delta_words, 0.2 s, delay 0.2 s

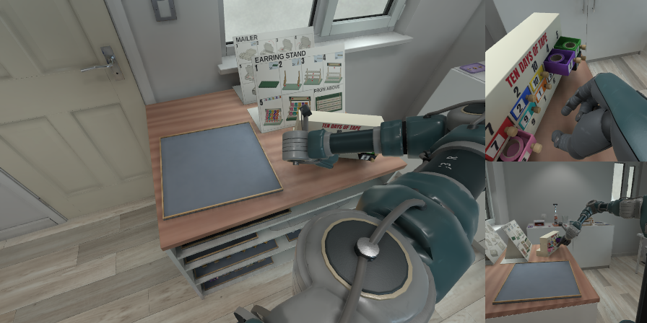R 256 513 507, 9 77 64, 99 0 -14, 13, tips 15 27 124, 15 66 125, 7 43 74, -10 40 66, -21 39 60. Base. Head -50 48. Camera 1422, 0 74 67, 100 0 0

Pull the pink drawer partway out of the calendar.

R left 31 down 14 away 14 tipaway 0 close 1t500500500i500500500m500500500r500500499l500500500 B500500500
